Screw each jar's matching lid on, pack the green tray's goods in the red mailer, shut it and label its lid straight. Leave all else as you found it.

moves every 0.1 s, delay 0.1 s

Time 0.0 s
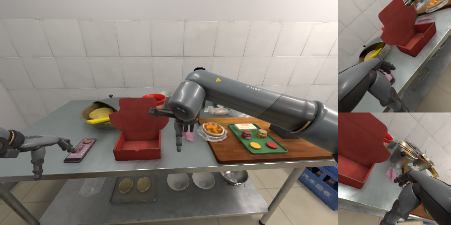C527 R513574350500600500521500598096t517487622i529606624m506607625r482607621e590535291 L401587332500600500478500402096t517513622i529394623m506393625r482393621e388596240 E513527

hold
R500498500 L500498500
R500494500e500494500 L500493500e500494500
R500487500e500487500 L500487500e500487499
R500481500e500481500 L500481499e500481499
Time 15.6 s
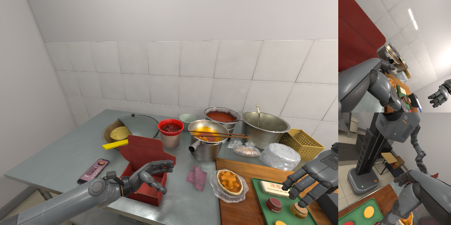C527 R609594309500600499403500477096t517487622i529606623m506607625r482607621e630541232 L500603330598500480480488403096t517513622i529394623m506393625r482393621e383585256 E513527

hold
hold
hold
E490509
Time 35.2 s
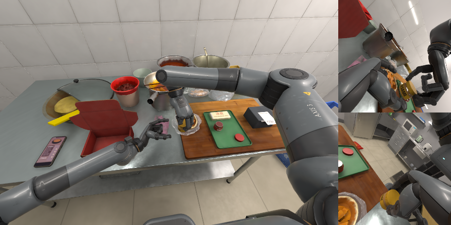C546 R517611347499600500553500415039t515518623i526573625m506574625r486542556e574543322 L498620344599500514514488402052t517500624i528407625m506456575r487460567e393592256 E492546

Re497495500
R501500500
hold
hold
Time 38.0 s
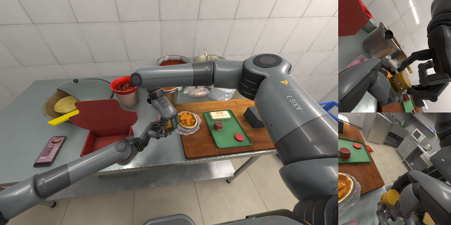C546 R501609345499600500564500423039t516518623i526573625m506574625r486542556e558538324 L499620345599500514514487402024t515481623i526425625m506456571r487460563e392591257 E492546

R500499500500540500500 Lm500500497r500500497
R501499500499549500500
R501499500499551500500 Li498529491m500500497r500499497
R500499500499552500500
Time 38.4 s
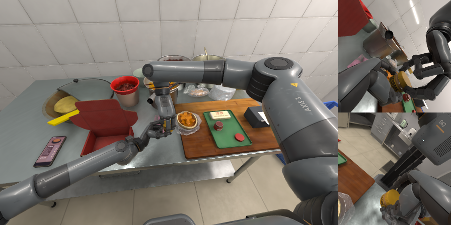C546 R501610345499600501511501401039t515518623i526573625m506574625r486542556e564540323 L499620345599500514514487402024t515481623i526424625m506456567r487460560e392591257 E492546

R500499500499552500500 Lm500500497r500499498
R500498501499551500500
R500498501499552501500
R500499501499552501500 Lt505472493m500499499r500499499
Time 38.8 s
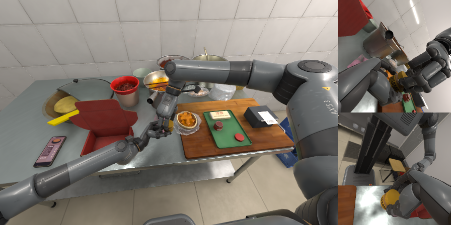C546 R500610345501600500440501420039t516518623i526573625m506574625r486542556e580539319 L498620345599500514514487402024t516481623i526424625m506456564r487458557e392591257 E492546

R500499501499552500500
R500499502500551500500
R501499502500551500500
R502500502503547500500
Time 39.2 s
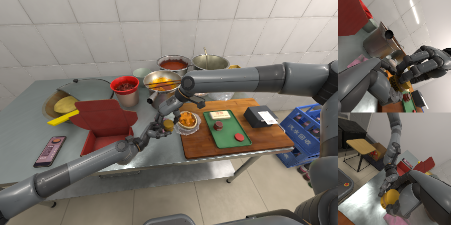C546 R500610345501600499401501484039t517518623i526574625m506574625r486542556e595534311 L498620345599500514514487402025t517480623i526424625m506455563r486457556e392591258 E492546

R503502498505541499500
R503501499505541498500t499520496i499488497
R501499500499551501500
R499498501496549505500 L498499500501500500500
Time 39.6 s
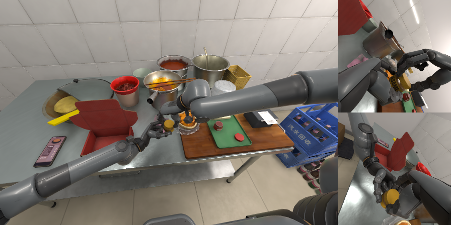C546 R501610345504600502412502547039t517519623i526574625m506574625r486542556e601528305 L499620345599500514514487402025t517480624i526424625m506455563r486457556e392591258 E492546

R499498502497532504500t500522495i499488497m500488496
R499499501499519501500
R499499500500515500500
R500499500500515500500t501524495i499488498m500488497
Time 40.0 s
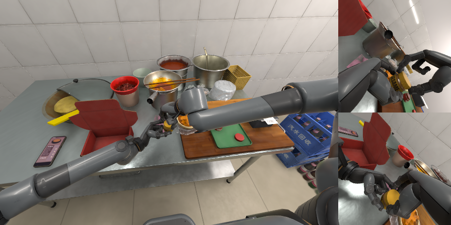C546 R500610345499600498441501581039t516518624i526573624m506574624r486542556e601535306 L499620345599500514513487402025t517480624i526424625m506455563r486457556e392591258 E492546

R501499500500515500500t502525494
R501499500500514499500 Lt503473492
R500500500500514499500t502524494
R500500500500514500500t502523495
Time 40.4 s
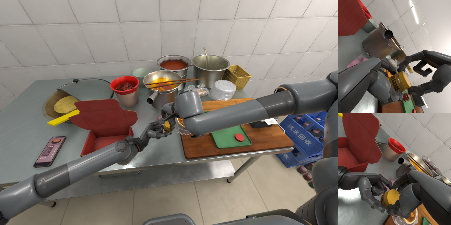C546 R500610345499600498460501592039t515518624i526573625m506574625r486542556e599537308 L499620345599500514513487402025t517480624i526424625m506455563r486457556e392591257 E492546

R501499500500515500500
R501499500500515500500t502521496i499489498m500489497
R500499500499514500500i499490498
R500499500499514499500t502520496
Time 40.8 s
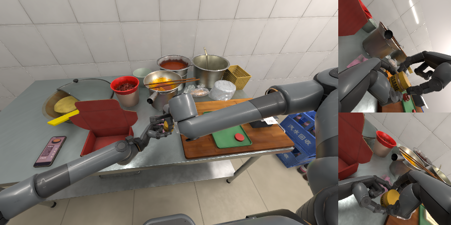C546 R500610345498600499482501598039t515518624i526573625m506574625r486542556e595539311 L499620344599500514513487402024t516480623i526424625m506455563r486457556e392591257 E492546

R500499500500514499500
R500499500500515500500
R501500500500515500500
R501500500499515500500
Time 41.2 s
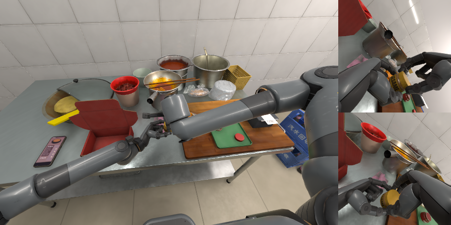C546 R500610345498600499504502600039t515518624i526573625m506574625r486542556e591540314 L499620344599500513513488402024t516480623i526424625m506455563r486457556e392591257 E492546

R501499500499515500500
R501499500500514499500
R500499499500514499500t503520496i499491498m500490497
R500499500500511500500
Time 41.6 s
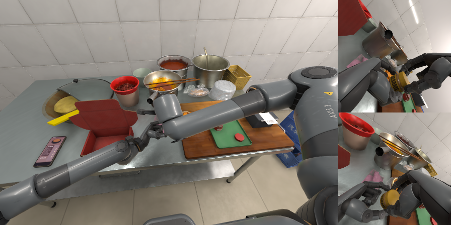C546 R500610345498600499525502597039t514518624i526572625m506574625r486542556e586542317 L499620344599500513513488402024t515480623i526424625m506455563r486457556e392591257 E492546

R501499500500507500500t504519496
R501499500500505500500m500489497
R501499499500505500500t505521496
R500499499499505500500
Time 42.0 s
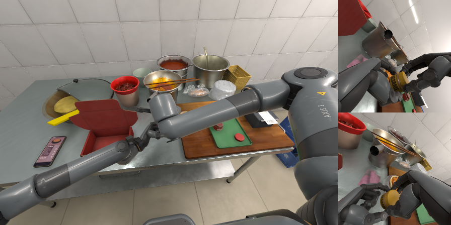C546 R500610345498600499535502594039t514517623i526572625m506574625r486542556e583543318 L499619344599500513513488402024t515480623i526424625m506455563r486457556e392591257 E492546

R500499500499506500500t505523495
R500499500500506499500m500488496
R501500500500505499500
R501499500500505500500
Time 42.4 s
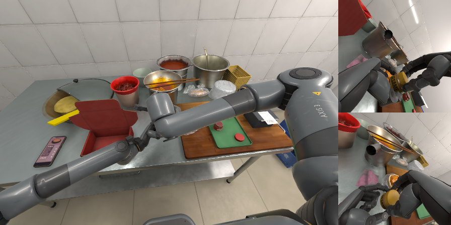C546 R500610345498600499542502591039t514517623i526572625m506574625r486542556e581544319 L499620344599500513513488402024t515480623i526424625m506455563r486457556e392591257 E492546

R501499500500505500500
R500500500500498500500 L500500500500500500500t506473493
Rt507522495
hold
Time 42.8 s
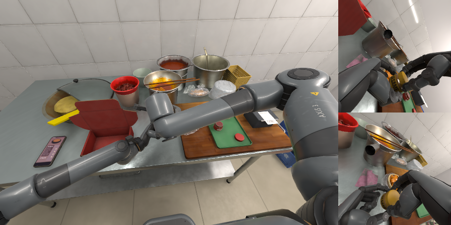C546 R500610345498600499542502591039t514517623i526572625m506574625r486542556e581544319 L499620344599500512512487402024t515480623i526424625m506455563r486457556e392591257 E492546

hold
hold
R500499499500497500500 Lt503485497i499517496
R500499499500493500500 Lt500499500i500502500
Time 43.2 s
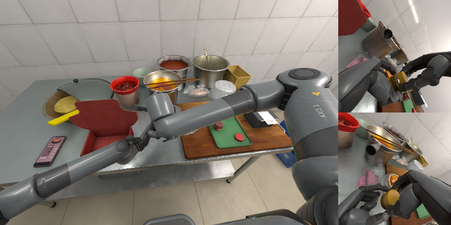C546 R500610345498600499541502591039t515517623i526572625m506574625r486542556e581544319 L499620344599500512512487402025t516480623i526424625m506455563r486457556e392591257 E492546

R501499499500492500500 Lt500501500i500499500
R501499500500492500500t504523495i499490498 Lt500501500i500498500
R500499500500495500500 Lt500501500i500498500
Rt501523495i499489498 Lt500502500i500498500
